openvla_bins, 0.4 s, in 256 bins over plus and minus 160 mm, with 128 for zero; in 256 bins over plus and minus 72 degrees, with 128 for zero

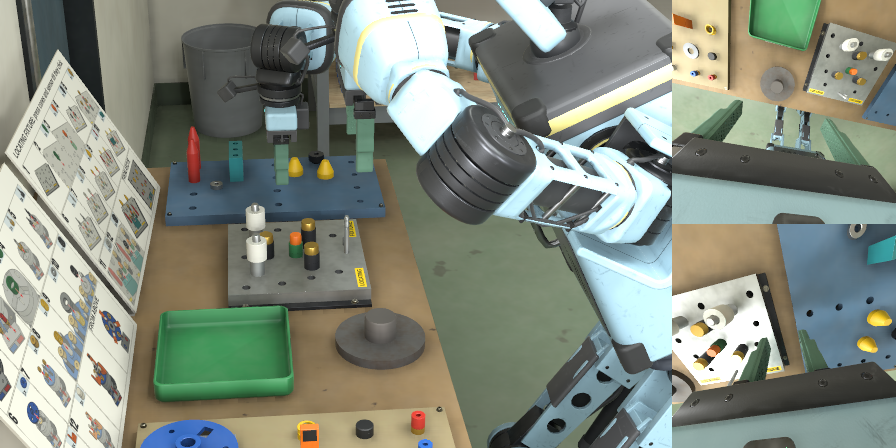R -89 -87 1821, 0 89 46, -9 -46 88, 41. L 30 -104 1436, 0 89 47, -9 -46 88, 110. Base. Camera 855, 0 -89 -46

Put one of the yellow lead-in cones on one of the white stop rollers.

156 105 190 128 128 128 94 128 128 128 128 128 128 255 128 128 128
